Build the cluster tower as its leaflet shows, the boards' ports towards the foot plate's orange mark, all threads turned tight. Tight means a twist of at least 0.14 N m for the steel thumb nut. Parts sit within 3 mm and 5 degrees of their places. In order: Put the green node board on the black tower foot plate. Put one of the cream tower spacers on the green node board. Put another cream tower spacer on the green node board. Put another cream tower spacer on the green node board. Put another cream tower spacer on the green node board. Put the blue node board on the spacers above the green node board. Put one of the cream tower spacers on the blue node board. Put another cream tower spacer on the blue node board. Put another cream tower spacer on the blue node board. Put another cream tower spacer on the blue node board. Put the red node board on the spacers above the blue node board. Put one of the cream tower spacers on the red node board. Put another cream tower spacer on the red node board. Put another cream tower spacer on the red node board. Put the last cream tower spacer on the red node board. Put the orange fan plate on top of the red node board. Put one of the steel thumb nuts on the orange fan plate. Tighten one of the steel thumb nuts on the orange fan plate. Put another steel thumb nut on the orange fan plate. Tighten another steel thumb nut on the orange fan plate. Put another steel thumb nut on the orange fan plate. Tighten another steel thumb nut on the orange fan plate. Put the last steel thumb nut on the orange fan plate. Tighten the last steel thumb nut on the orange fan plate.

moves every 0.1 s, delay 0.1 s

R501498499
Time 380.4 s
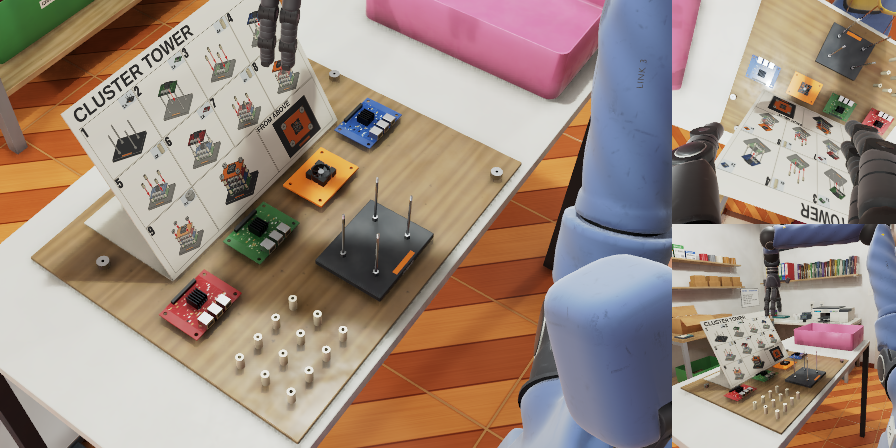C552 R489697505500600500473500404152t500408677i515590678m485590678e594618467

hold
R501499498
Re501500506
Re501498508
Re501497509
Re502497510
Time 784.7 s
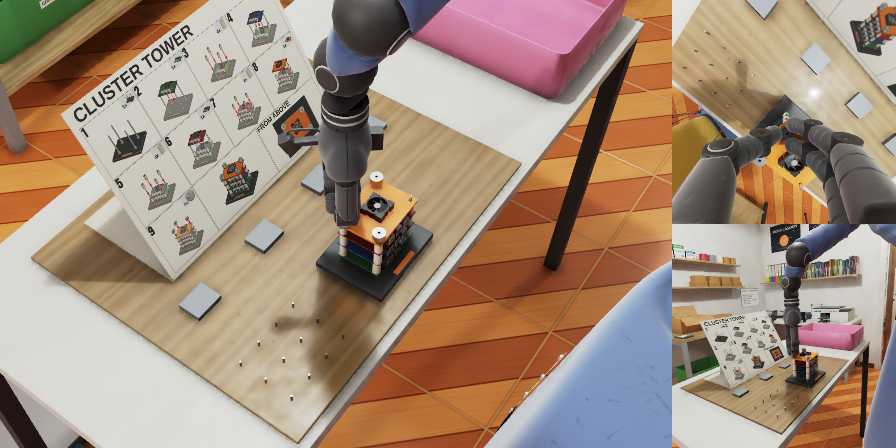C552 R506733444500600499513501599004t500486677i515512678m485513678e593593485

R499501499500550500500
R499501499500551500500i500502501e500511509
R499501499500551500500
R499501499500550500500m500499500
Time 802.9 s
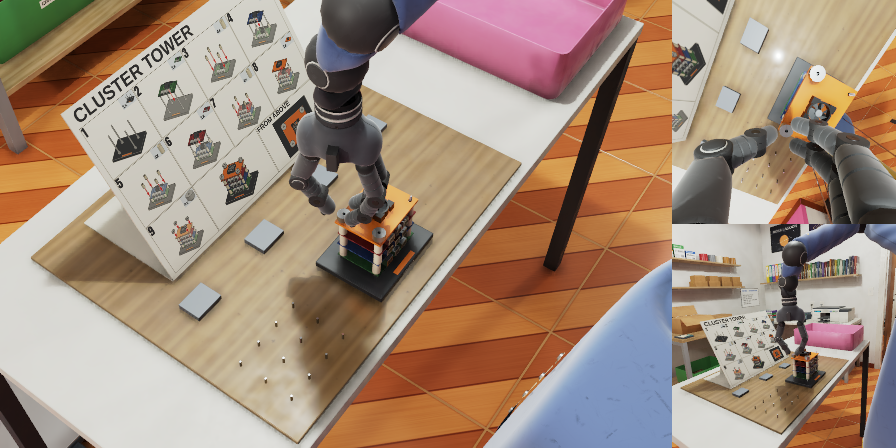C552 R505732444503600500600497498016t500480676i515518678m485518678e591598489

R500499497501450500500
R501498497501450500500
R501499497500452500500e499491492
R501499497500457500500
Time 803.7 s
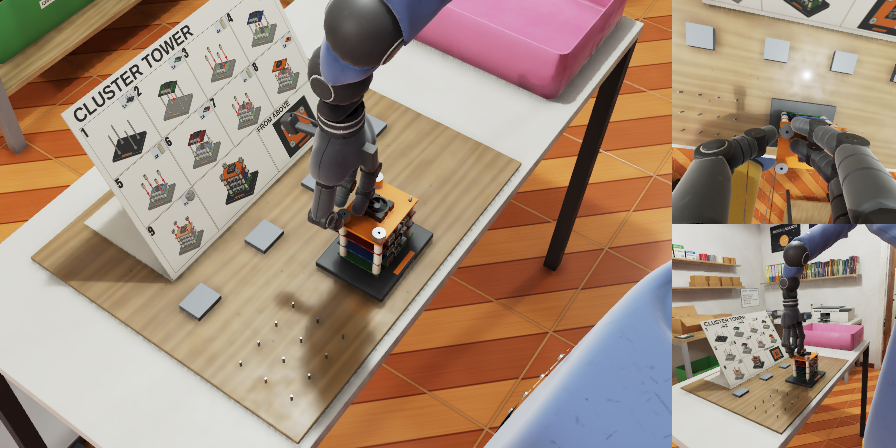C552 R506733444502600504550496587016t500480676i515518678m485518678e589592483

R500503499
hold
hold
Rm500502501
R500500499m500503502
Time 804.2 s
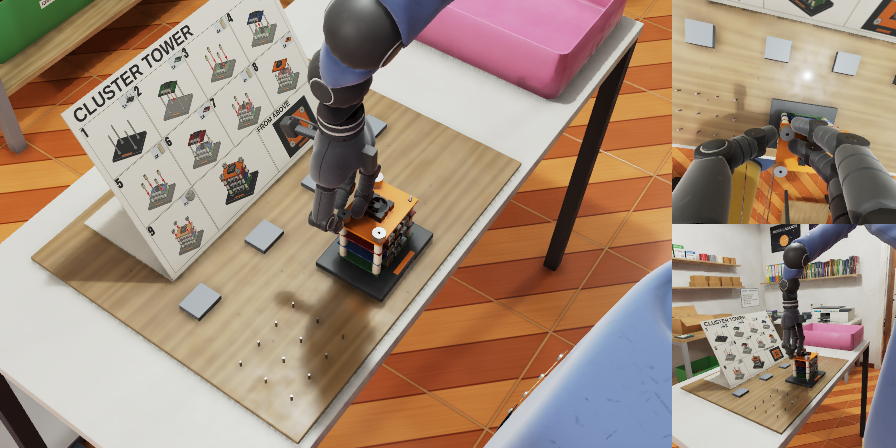C552 R506734444502600504550496587015t500480676i515518678m485516677e588593484

Rt500508500i500494500m500495501
hold
Ri500493500m500495501
Rt500507499i500493499m500495500
Rt500510499i500492499m500494500
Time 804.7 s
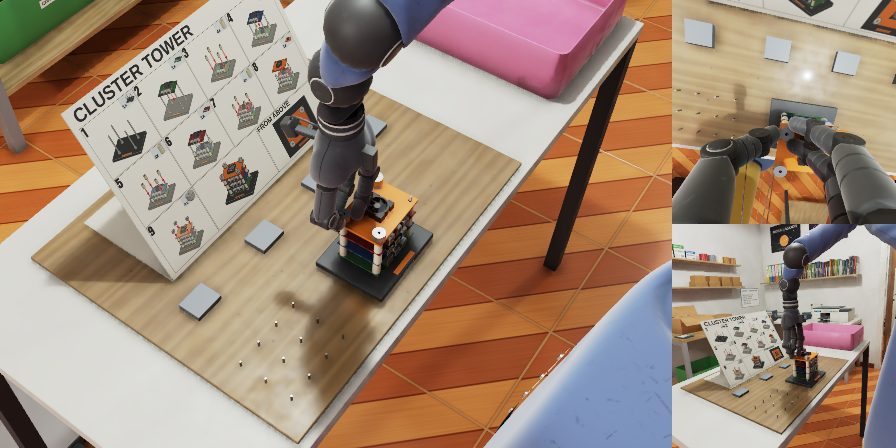C552 R506734444502600504550496587008t500484677i515515679m485514679e589593484

Rt500510498i500490497m500492498
Rt500513497i500488496m500490497
Rt500515494m500489496
Rt500515493
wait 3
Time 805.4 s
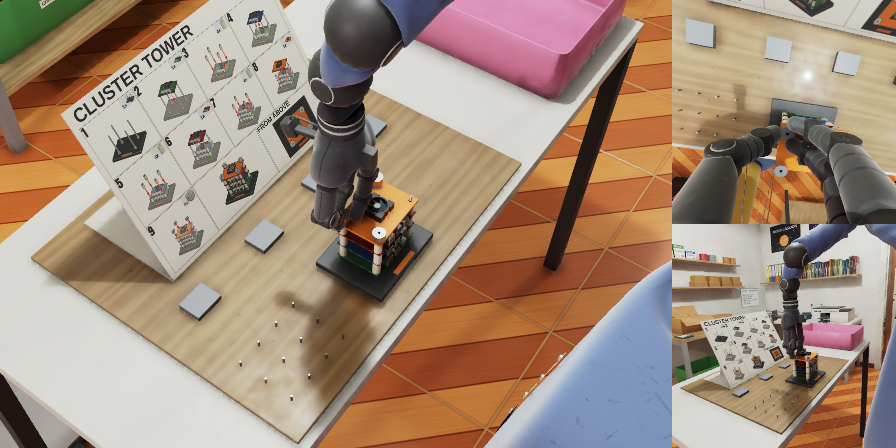C552 R506734444502600503550496587005t500486678i515514680m485512680e589593484

R499501500500509500500
R499501500500519500500
R498501501500530499500e498506504
R498501501500539499500
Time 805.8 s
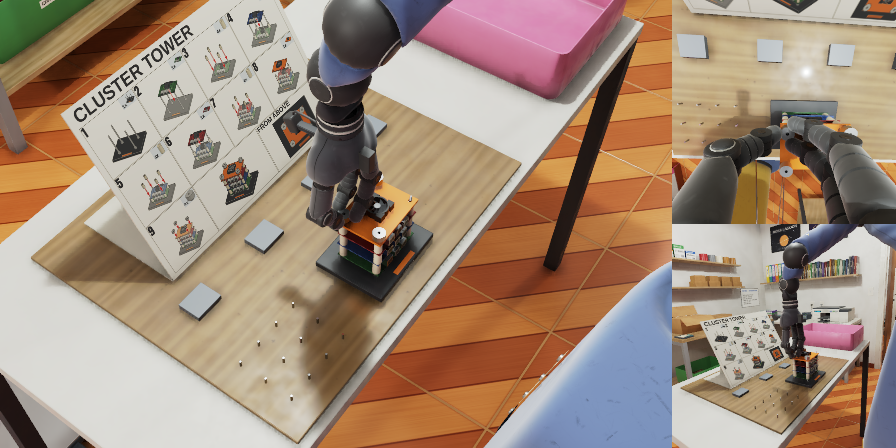C552 R505734444503600502570496572005t500486678i515513680m485513680e588594485

R499500501501543500500
R499500502501543500500t500503498e502511509
R499501502500543500500t500505497
R499500501500542500500t500508495e504511510
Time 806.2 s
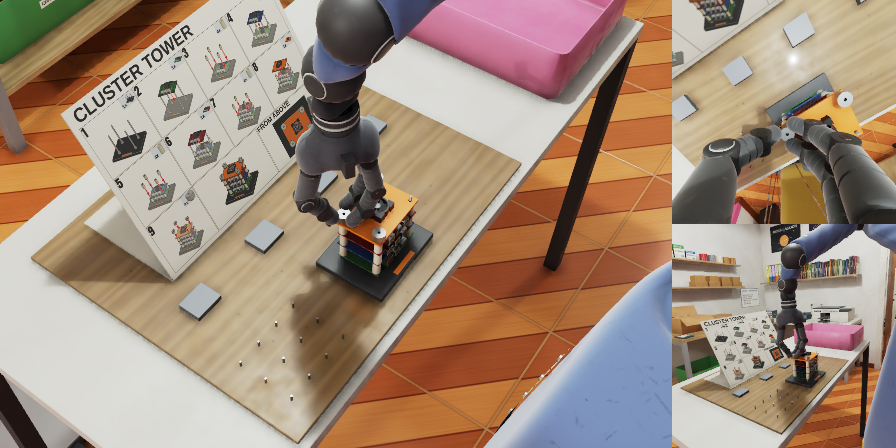C552 R505734445504600501598496517005t500484678i515512679m485513680e589598488

R499500500500535500500t500512494i500492497
R499500499500526500500t500515493i500495498m500489496
R499499499500515500500t500515494i500496499
hold
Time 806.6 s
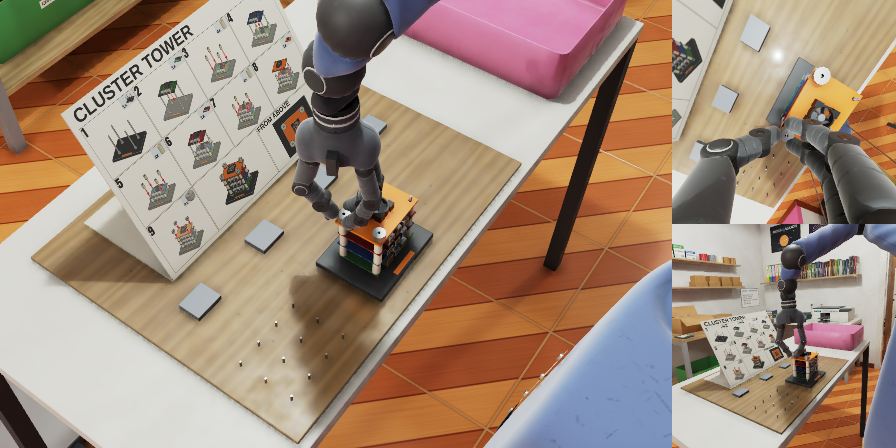C552 R505734445504600499598496479004t500486676i515511679m485514680e590601490

hold
hold
R500498498t500501500i500497499m500494498
R500496498500499500500t500499500i500499500m500499500
R499493498500492500500t500499500i500501500m500502500
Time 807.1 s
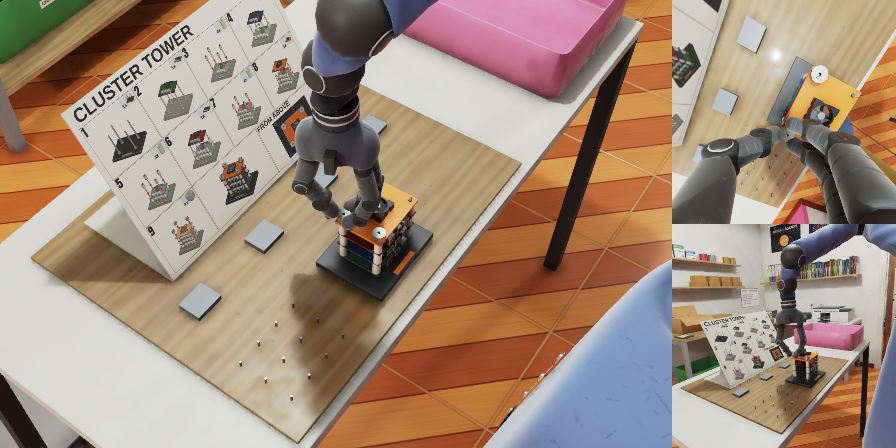C552 R505734445504600499598496479006t500484677i515511680m485514680e590601490

R499492498500483500500t500499499i500503500m500503500e501491494
R499493497501472500500t500497499i500504499m500504499
R500496496501463500500t500495500i500508499m500506499
R500498497500458500500t500497500i500506499m500503499e499492494
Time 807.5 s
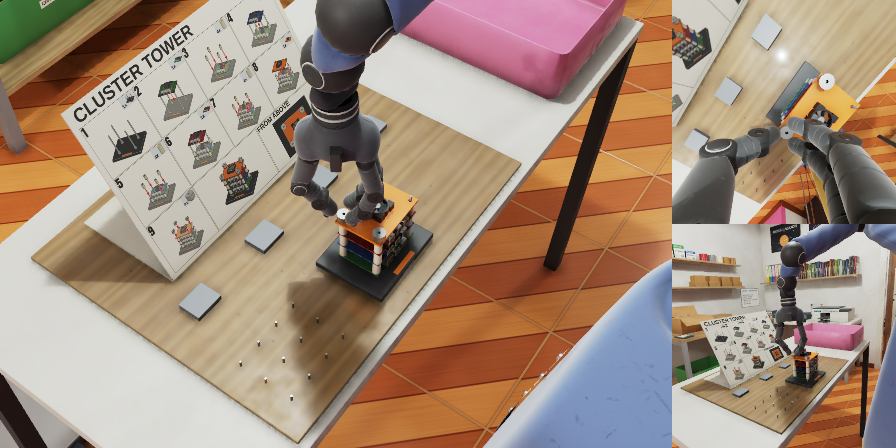C552 R505732444504600501598496518013t500481677i515516679m485519680e589597487

R500499498500457500500t500499500i500503499m500501499
R501499498500457501500m500499499e501492494
R501499497500458501500i500499500m500499499
R501500497500466500500m500499499
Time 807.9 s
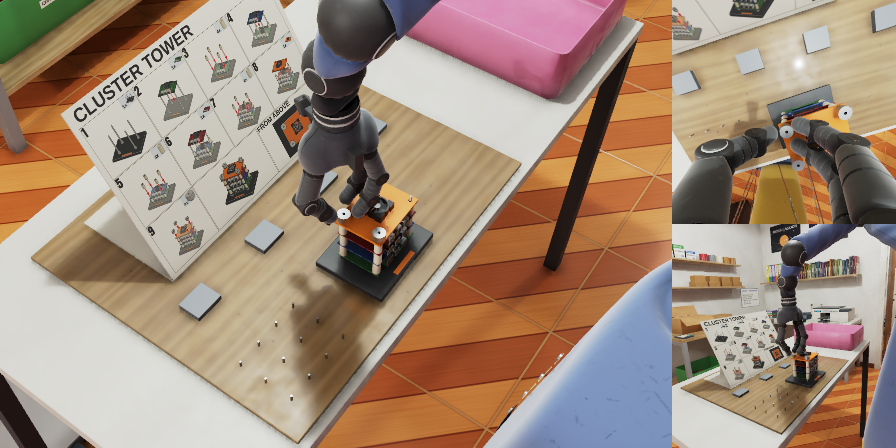C552 R505732444503600503574496567016t500480677i515519678m485519679e589592484

R501501498500476500500
R500503499500486500500
R500505499
R500505499
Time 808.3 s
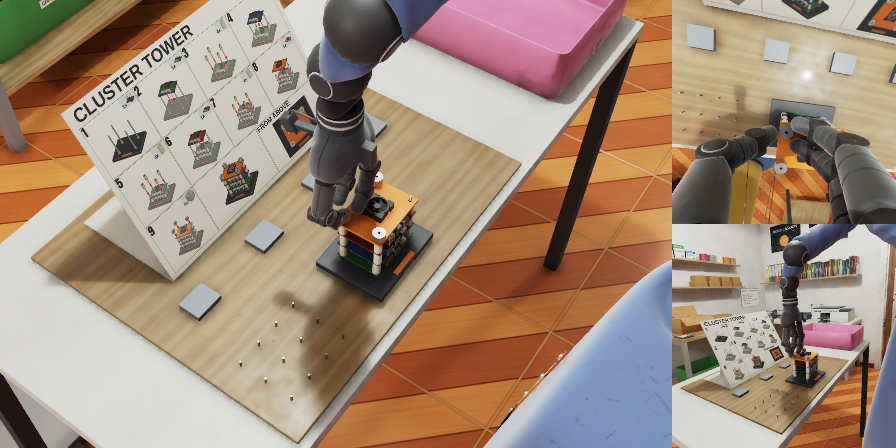C552 R505733444502600504549496587015t500480677i515518678m485518678e589593484

R500503498
hold
R500501499m500502501
hold
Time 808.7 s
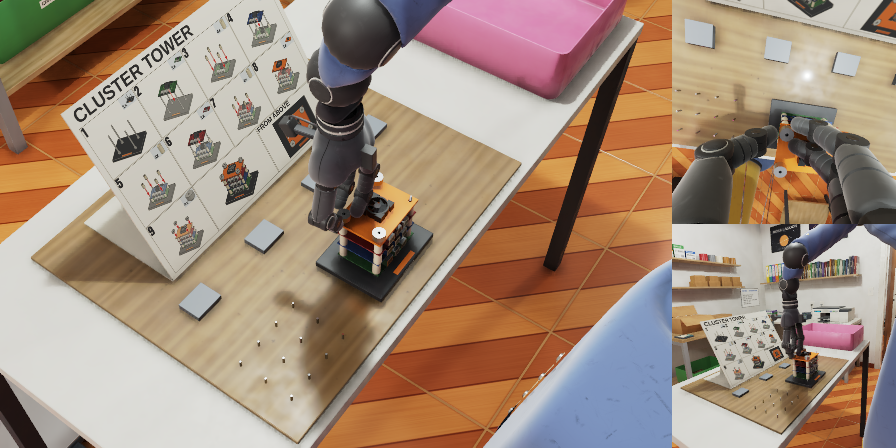C552 R505734444502600504549496587014t500480677i515518678m485516677e588593484

hold
Rt500508500i500493500m500499501
Rm500495501
Rt500506500m500495501
Rt500508499i500496499m500495501
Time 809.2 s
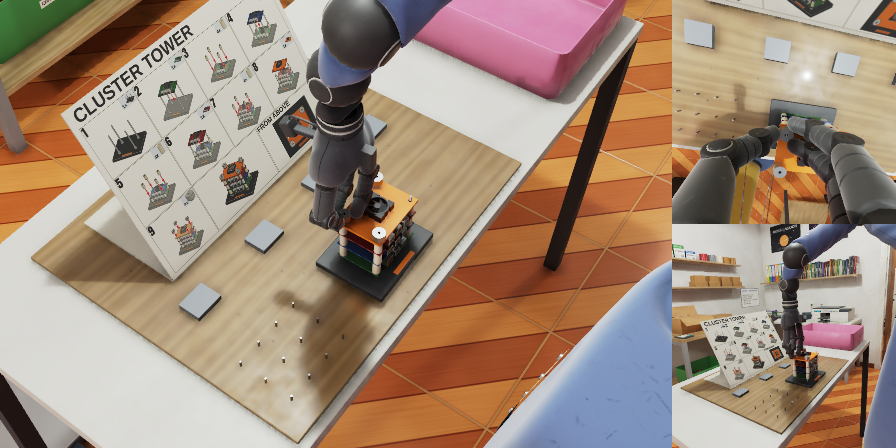C552 R505734444502600504549496587007t500484678i515513679m485514679e588593484

Rt500511497i500494498
Rt500513496i500492497m500494500
Rt500515495i500490497m500492499
R500501499t500516493i500489496m500490497
Rt500516492i500488495e500500499
Ri500489495
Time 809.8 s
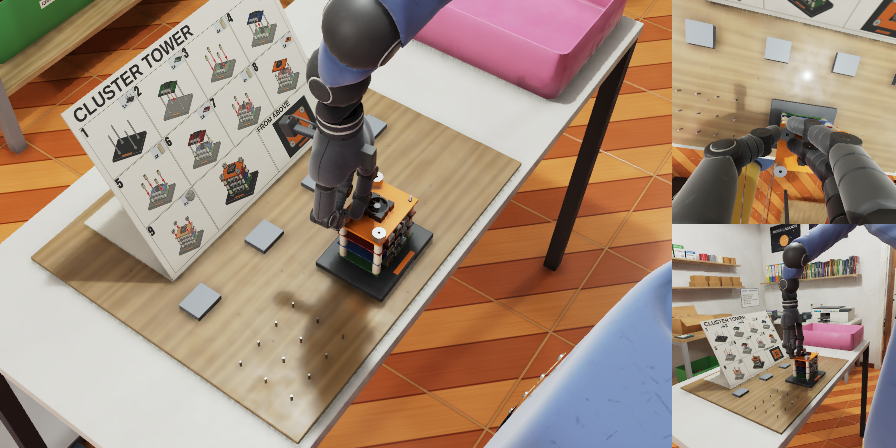C552 R505734444502600504549496587005t500486678i515512679m485514680e588593483

hold
hold
R500501500500509500500
R499501500500519500500
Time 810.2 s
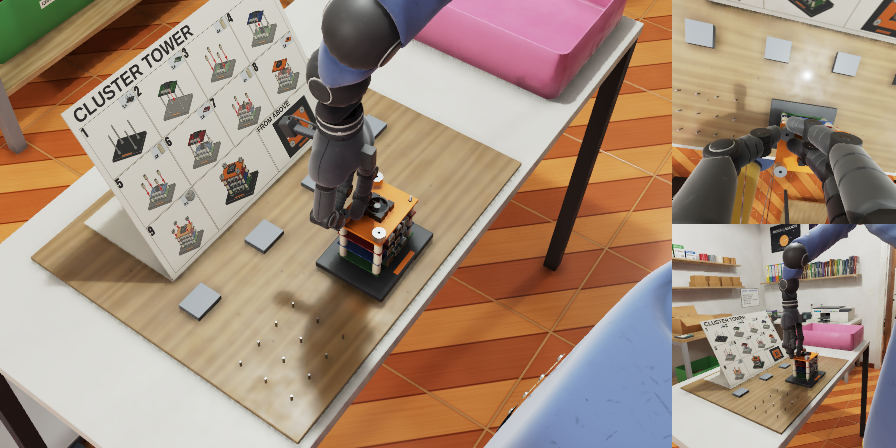C552 R505734444502600503553496584005t500486677i515512679m485514680e588593483

R499501500500530500500
R499501501500539500500e500510508
R499500501500543500500
R499500501501544500500i500493497
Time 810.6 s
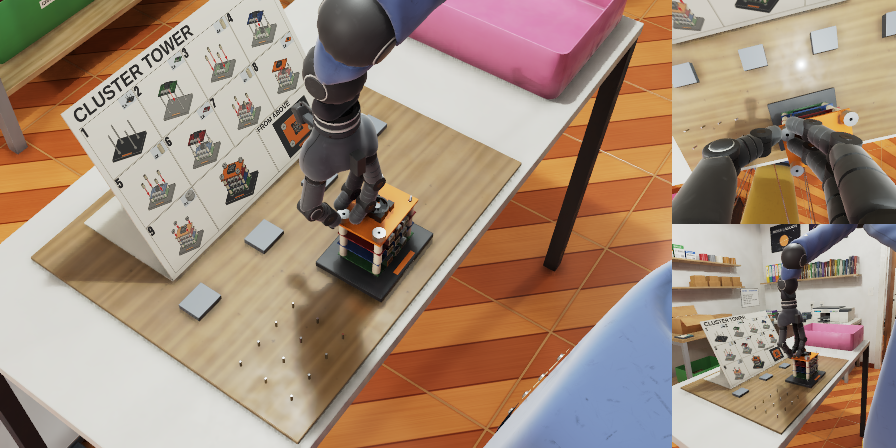C552 R505734444504600502588496547005t500486677i515511678m485515680e588596486

R500500501501544500500e503512509
R501500501500542500500t500513494i500495498m500489496
R501500500500535500500t500510496m500488496e504510508
R501500499500526500500t500507497i500498500
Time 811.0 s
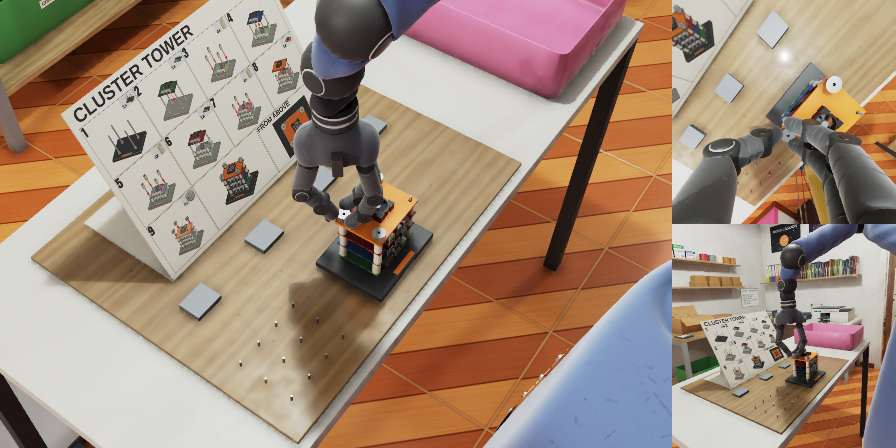C552 R505734445504600500600496491003t500487677i515509677m485516681e590600489

R500500498500514499500
R500500498500505499500
hold
hold
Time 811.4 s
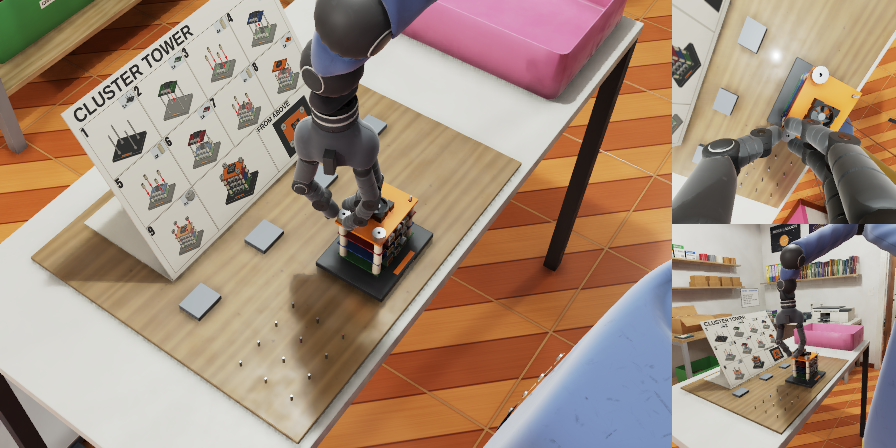C552 R505734445504600499598496479003t500487677i515509678m485516681e590601490

hold
R500498498t500504498i500499499m500494498
R500496498500499500500t500501500i500501500m500499500
R500493497500493500500t500499500i500502500m500501500
R500491497500484500500t500497500i500503500m500503500
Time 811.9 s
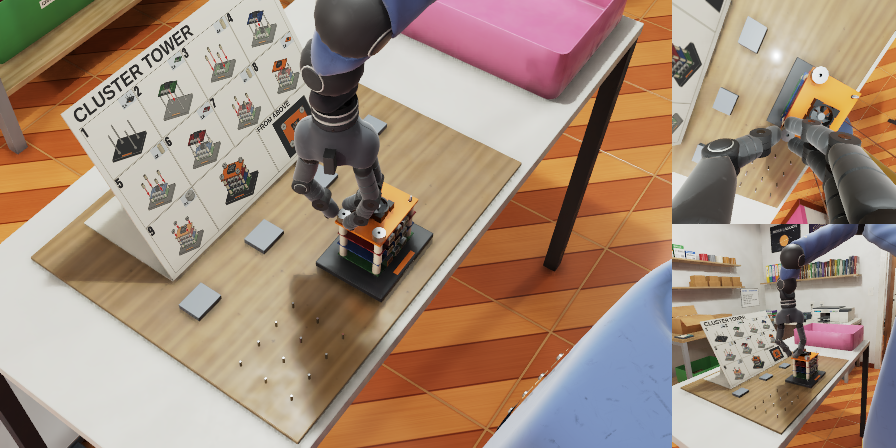C552 R505733445504600499599496486006t500485677i515511678m485517681e590600490

R500493497500472501500t500496499i500504500m500504499e500490492
R500497497500463501500t500495500i500507500m500505499
R500499497500458500500t500497500m500502498
R500500498501457500500m500499498
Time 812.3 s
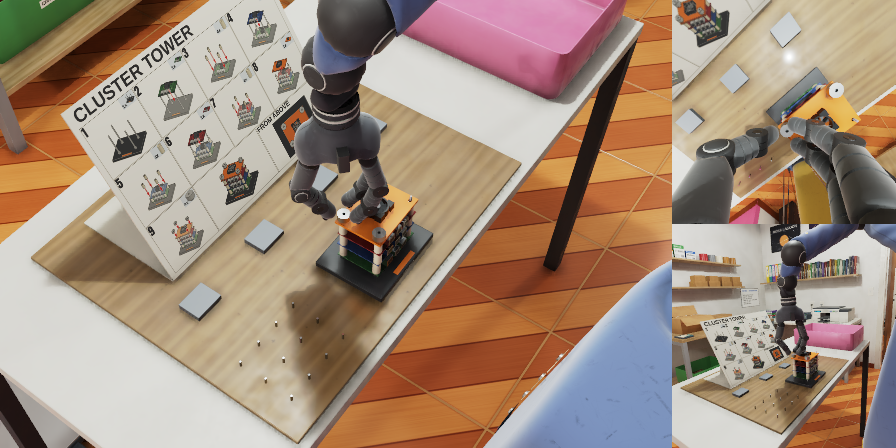C552 R505732444504600501594496533015t500481677i515516678m485521680e589596486

R500499498501456500500e499491493
R501498497500458500500
R501499497500466500500m500499500e502494496
R501501498500476500500
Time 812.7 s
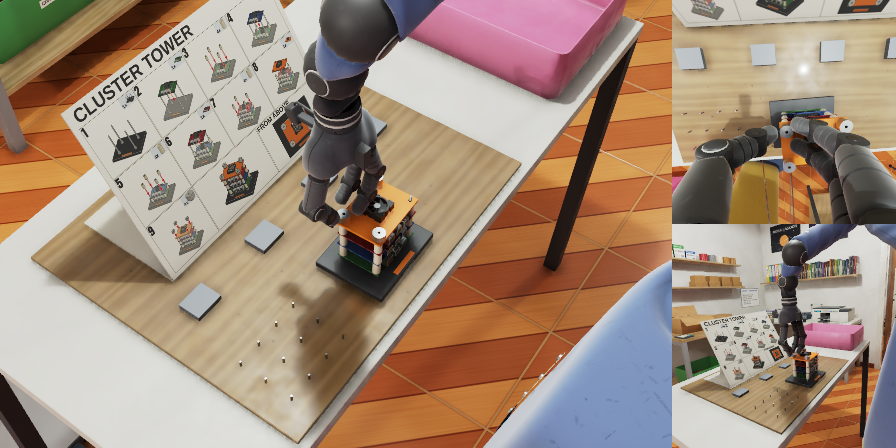C552 R505732444503600504560496580015t500480677i515518678m485519678e589592483

R500503499500487500500
R500505499500495500500
R500505499
R500503498
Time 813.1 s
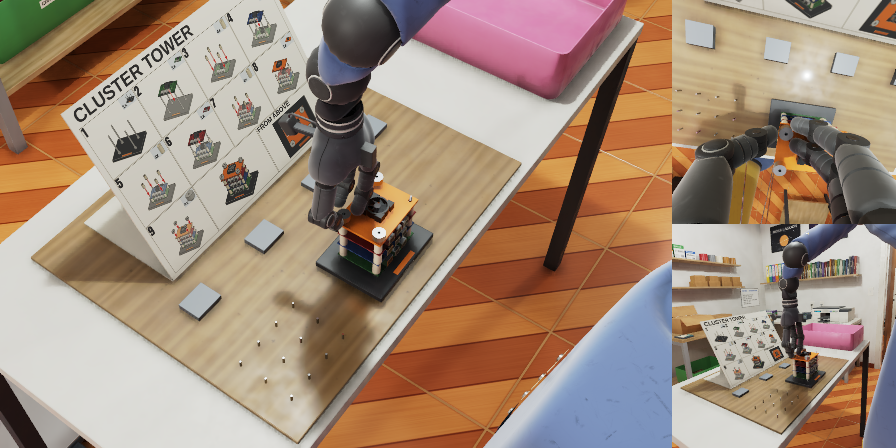C552 R505734444502600504549496587014t500480677i515518678m485517678e588593483

hold
R500501499
hold
Rm500503501
Rt500508500i500494501m500499501
Rm500495501
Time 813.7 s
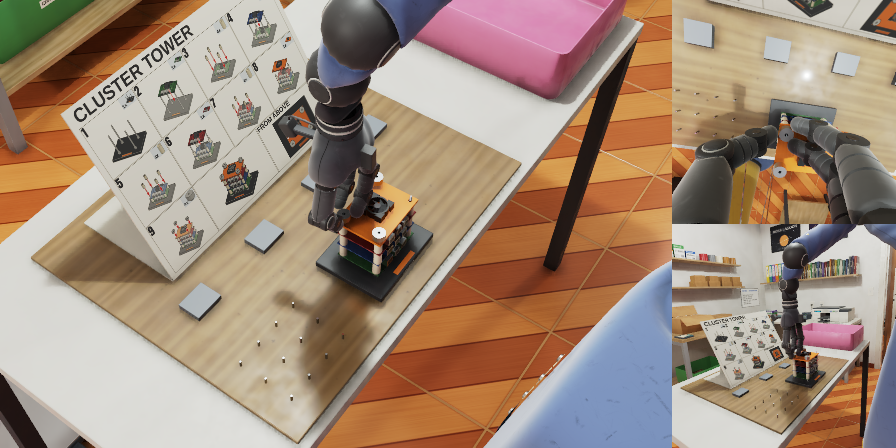C552 R505734444502600504549495587014t500481677i515518678m485516677e588593483

Rt500506500i500494500m500495501
Rt500508498i500496499m500495500
Rt500511497i500494498m500494500
Rt500514495i500492497m500493500
Rt500515494i500490496m500492499
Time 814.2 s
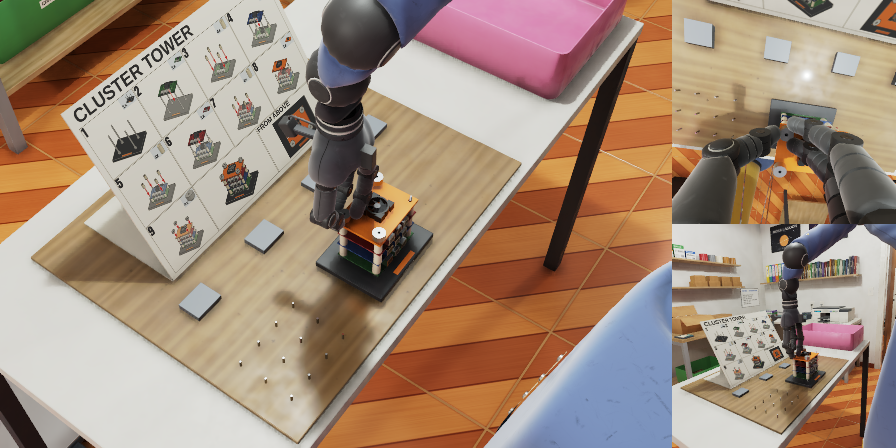C552 R505734444502600504549496587006t500485678i515513679m485515680e588593483

Rt500516492i500488495m500491497
Rt500517492m500492498
Rt500517492
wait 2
R499501500500507501500
R499501500500515501500
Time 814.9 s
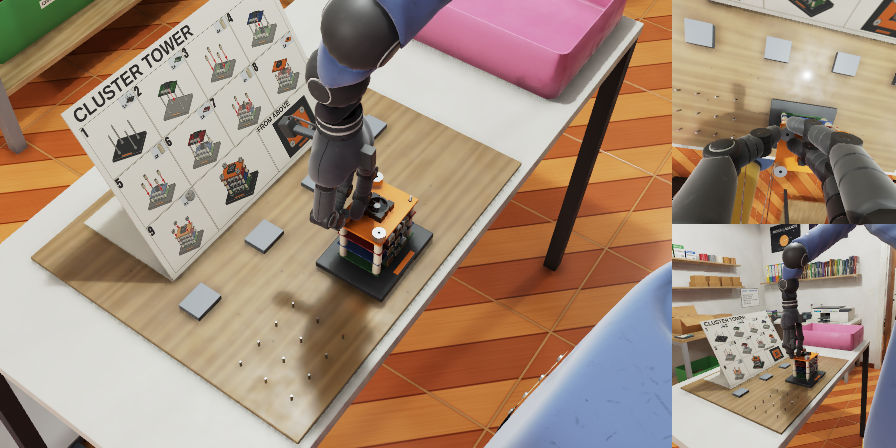C552 R505734444502600504550496586005t500486677i515512679m485515681e588593484

R499501500500524500500e500505505
R499501500500530500500
R499500500500527500500
R500500500500521500500
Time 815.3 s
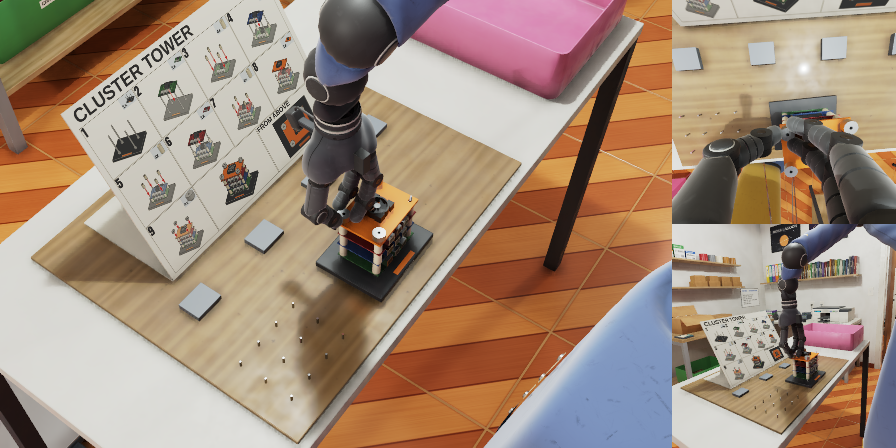C552 R505734444503600503577496564005t500487677i515512679m485515681e588595485

R500501500500512500500i500491496
hold
Rm500492498
hold
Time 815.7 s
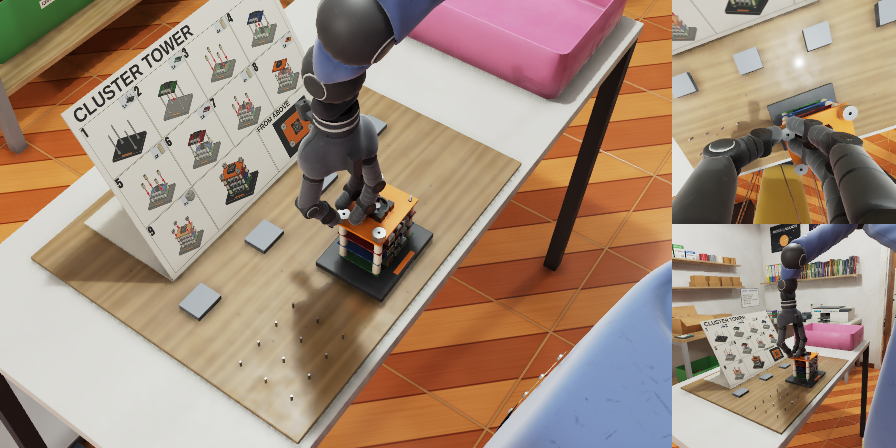C552 R505734444504600502585496553005t500487677i515512678m485516681e588596486

R500500499501502500500
R500500500501511500500e500502502
R500501500500521500500
R500501500500526500500
R500501500500525500500e503507506
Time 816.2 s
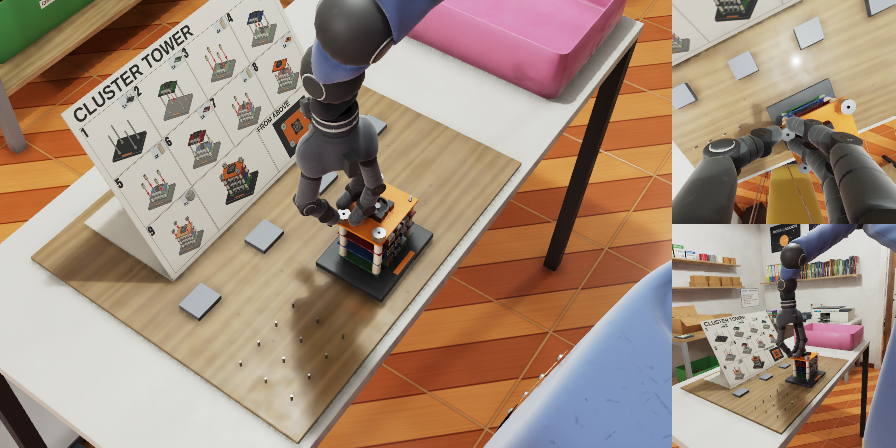C552 R505734444504600501595496530004t500487677i515512678m485516682e588598487

R501501500500516500500
hold
hold
R501501499501512500500
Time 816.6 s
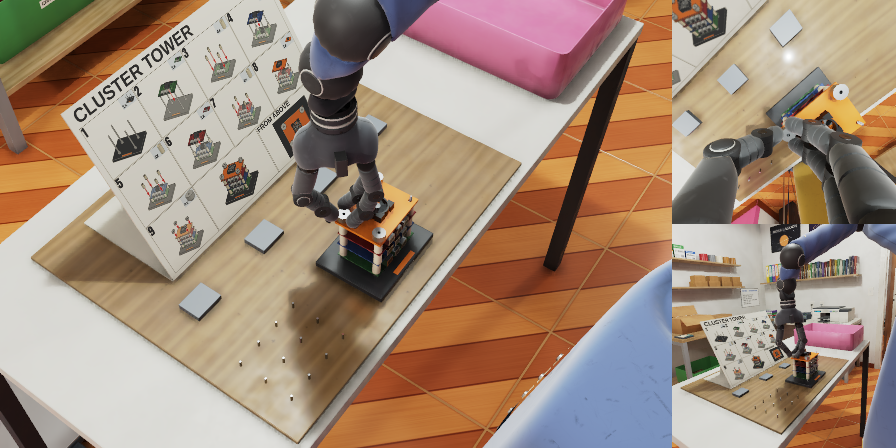C552 R504734445504600500598496517003t500488676i515510678m485517682e589598488

R501501499501522500500
R502501499500526500500
R502501499500525500500e504508507
R502501498500516500500
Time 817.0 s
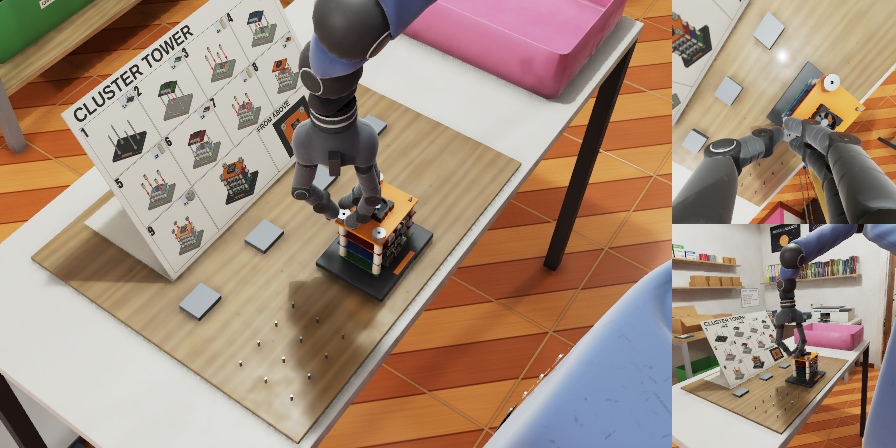C552 R504734445504600500599496488001t500489676i515508677m485517682e590600490

R501501497500507500500
hold
Rt500512495m500491497
Rt500508497i500497499m500493498
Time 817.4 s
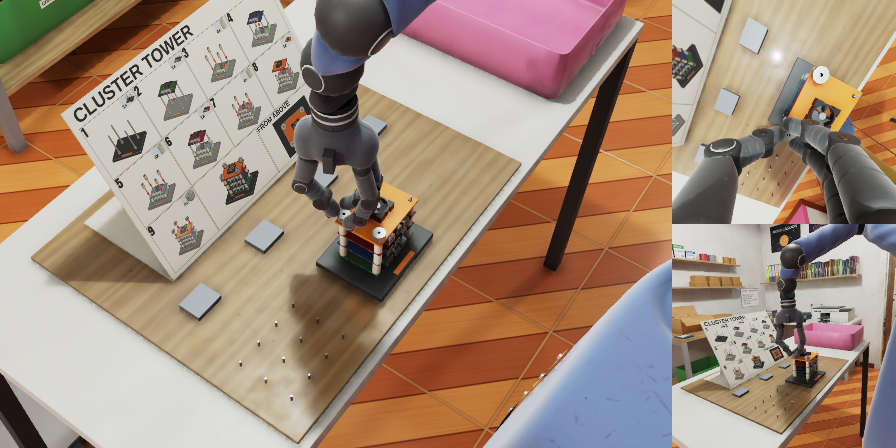C552 R504734445504600499598496478001t500489676i515507676m485518682e590601490

R501499497t500503499i500499500m500498500
R501497497500499500500t500499500i500501500m500501500
R501495497500492500500t500498500i500503500m500502500
R501493497500484500500t500497499i500505500m500503499
R500494497500472500500t500496499i500506500m500505499e499491493
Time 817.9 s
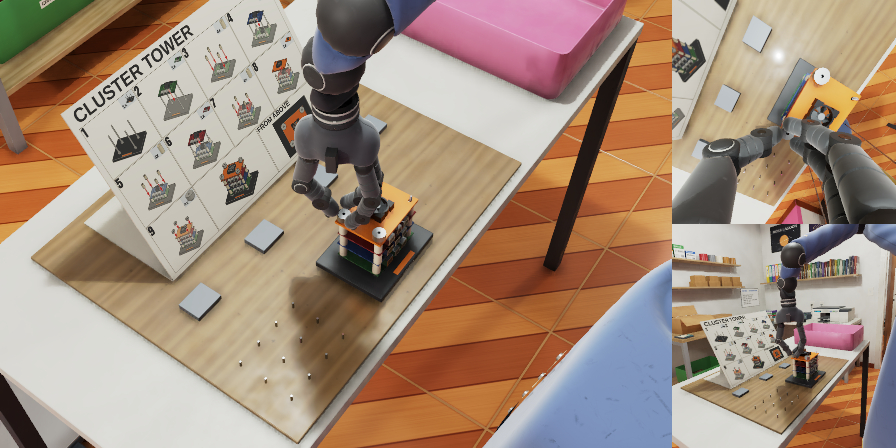C552 R505732445504600500599496490005t500487676i515509676m485520682e591599489

R500497497500463500500t500495500i500507501m500504498e497489491
R500499497500458500500m500500497
R500499497501457500500t500497501i500504502m500497498
R500499498501457500500i500503501m500497498
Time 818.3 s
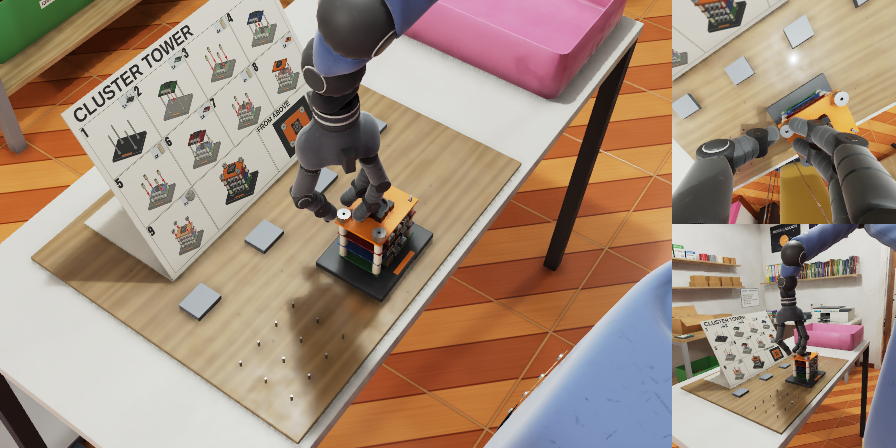C552 R505732444504600502588496548014t500482676i515516677m485521679e589595485

R500499497500458500500m500497499e501492494
R501499497500465500500
R501500498500475500500
R501503499500487500500
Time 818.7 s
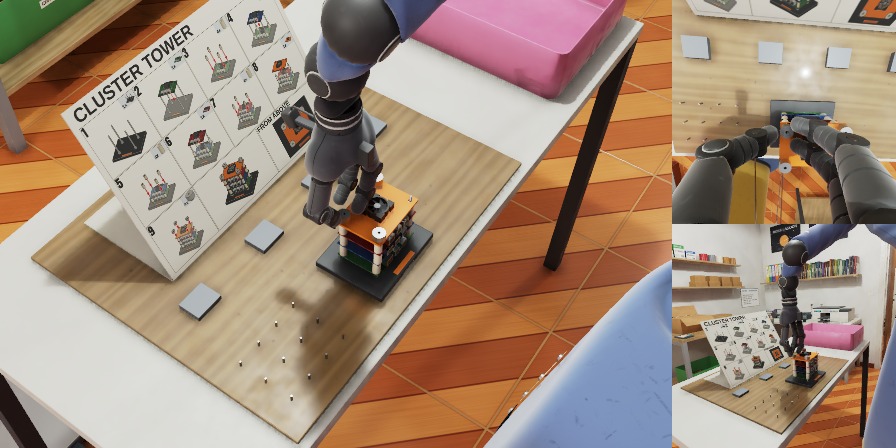C552 R505732444502600504553496585015t500481677i515518678m485519679e589592483

R500506499
R500505499500499500500
R500503499
hold
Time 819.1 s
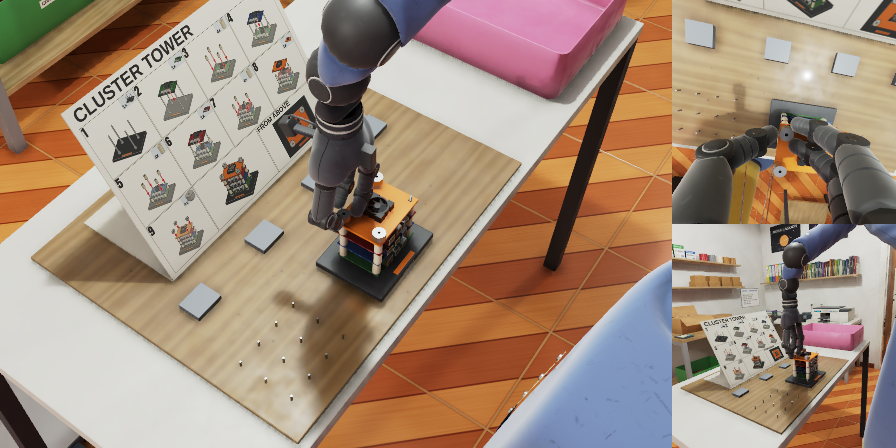C552 R505734444502600504549496587014t500481677i515518678m485516678e588593483

hold
Rt500507500i500494501m500498501
Rm500495501
Rt500506500i500493500m500495501
Rt500509498i500496499m500495500
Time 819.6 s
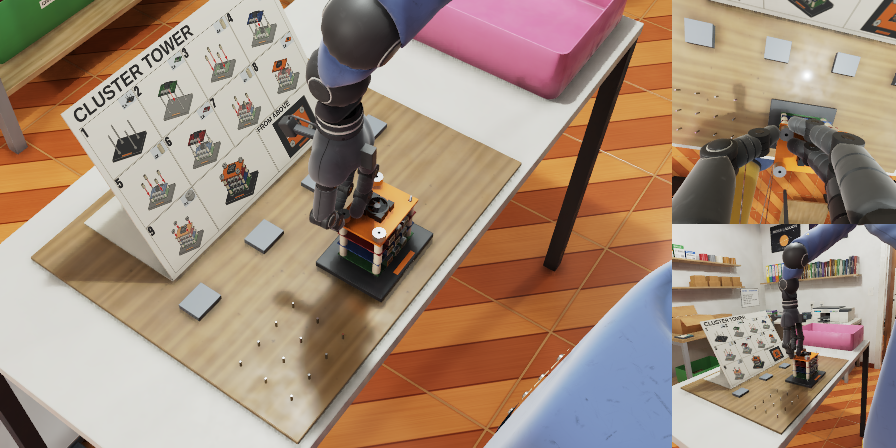C552 R505734444502600504549496587008t500484678i515513679m485515679e588593483

Rt500511497i500494498m500494500
Rt500513496i500493497m500493499
Rt500514495i500491496m500491498
Rt500516494i500490496m500488496
Rt500517492i500489495
hold
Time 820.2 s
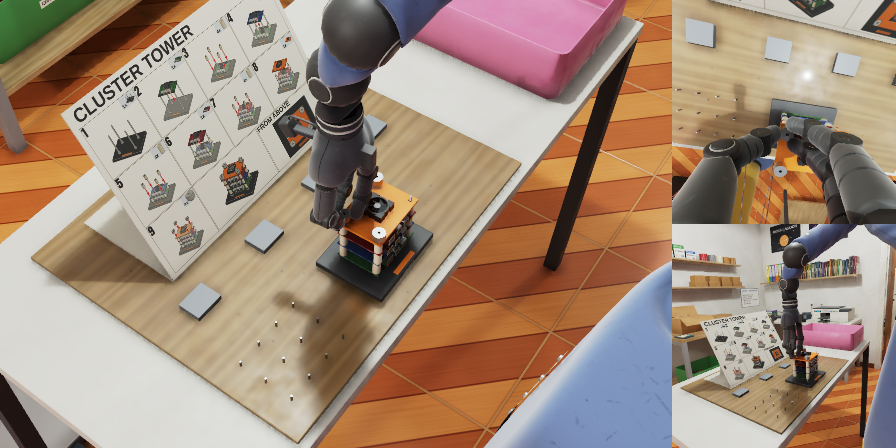C552 R505734444502600504549496587005t500486678i515511678m485515680e588593483

hold
R499501500500509500500
R499501500500520500500e499505504
R499501500500531500500
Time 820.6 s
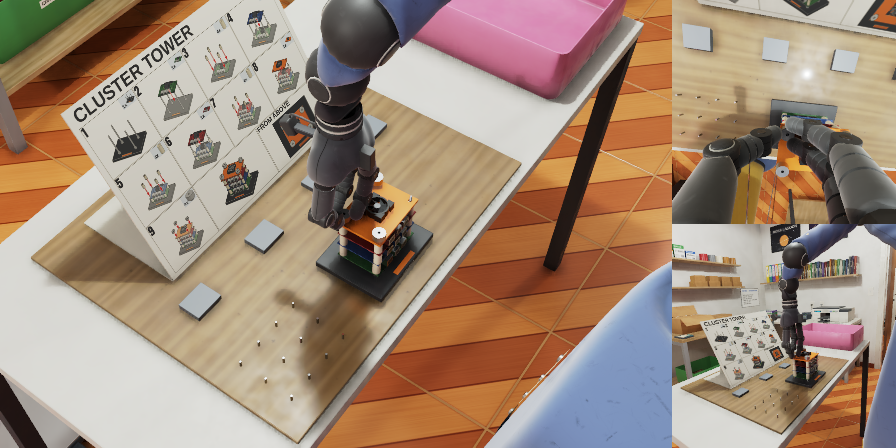C552 R505734444503600503565496576003t500486677i515510677m485515680e588594484

R499501501501539500500i500500501
R500501501500543500500t500513494i500502502e501511508
R500501501500543500500t500511495m500487495
R501501500500544500500t500509496i500504502m500488496
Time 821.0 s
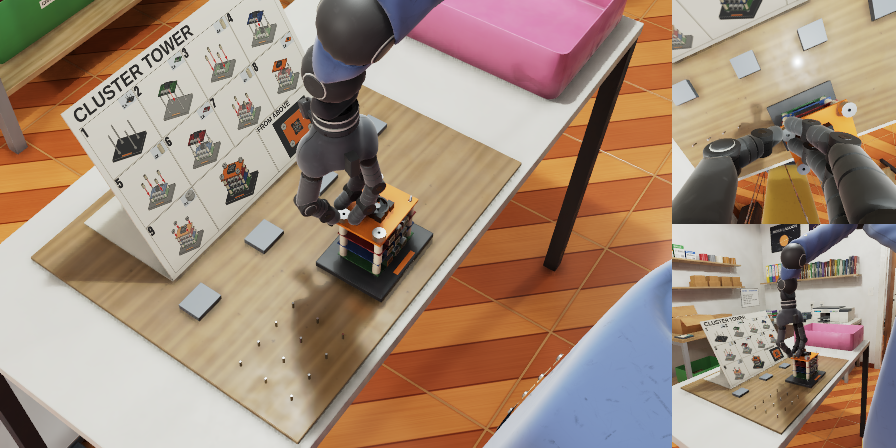C552 R505734445503600501594496533003t500488677i515510678m485516681e589597487

R501501500500543499500t500507497e503512510
R501501500500535499500t500506498i500503502
R501501499500525500500
R500501498500514500500
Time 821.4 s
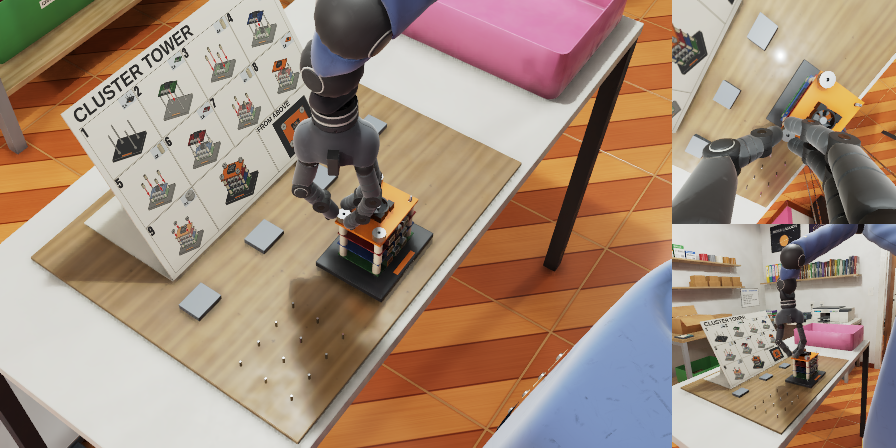C552 R505734445503600499598496481003t500487677i515509678m485516681e590601490

R500501498500506500500
hold
R500501497
Rt500505498i500503501m500490497
R500499497t500502499i500501500m500497499
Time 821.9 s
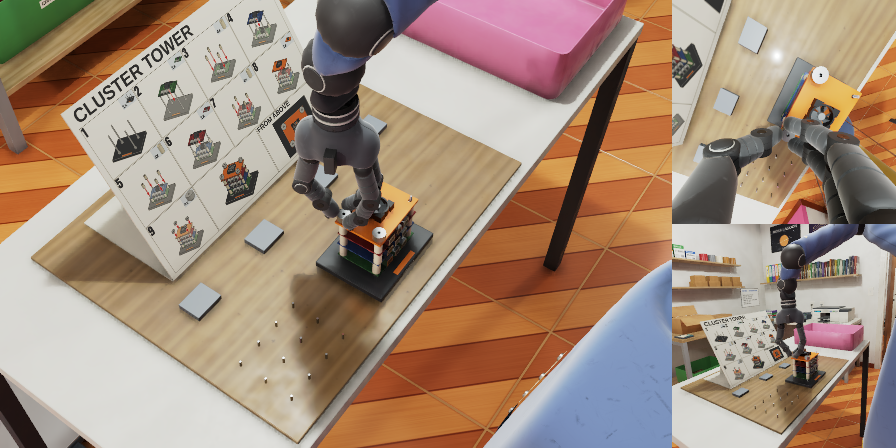C552 R505734445504600499598496479003t500487677i515509678m485516681e590601490

R500497497500499500500t500499500m500501500
R500495497500491500500t500498500i500503500m500502500
R500493496500482500500t500497500i500504500m500503499e500492494
R500494496500472500500t500496500i500506500m500504499
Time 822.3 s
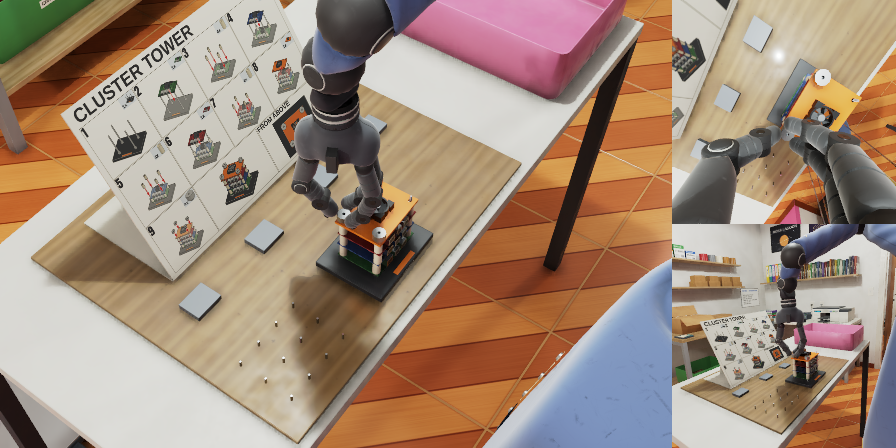C552 R505732445504600500600496492007t500485677i515510678m485519681e590599489

R500497496500463500500t500496499i500509500m500503498
R501499497500458500500i500506500m500500498e498492493
R501499498501457500500m500498498
R501499498501457500500t500499500m500498499
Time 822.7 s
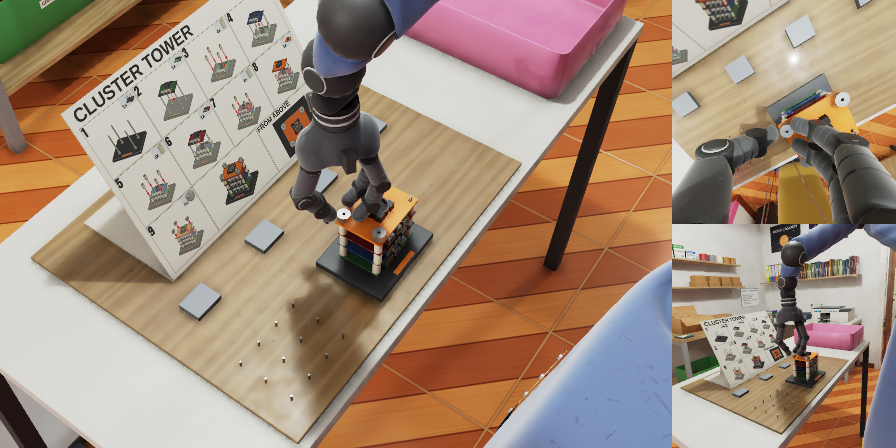C552 R505732444504600502587496549016t500481676i515518678m485520679e589594485

R501499497500459500500e501494495
R501500497500467500500m500499500
R501500498500477500500
R500503498500487500500m500499500
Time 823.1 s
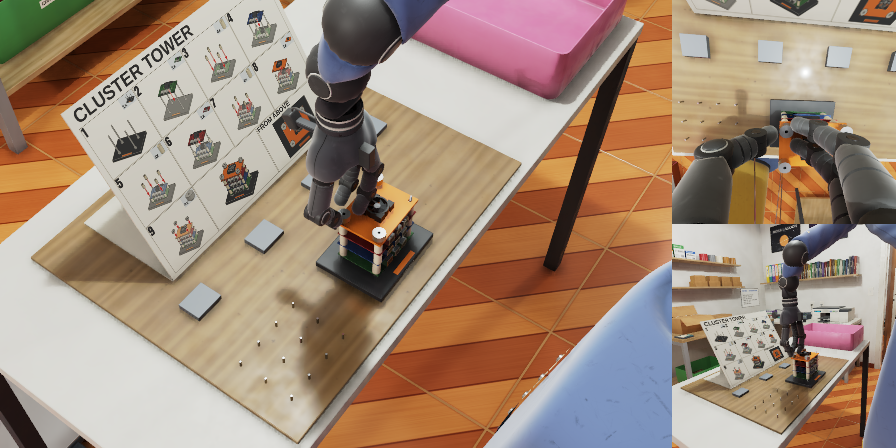C552 R506732444502600504553495585015t500480676i515518678m485519678e589592483

R500505499
R500505499
R500503499
R500502498
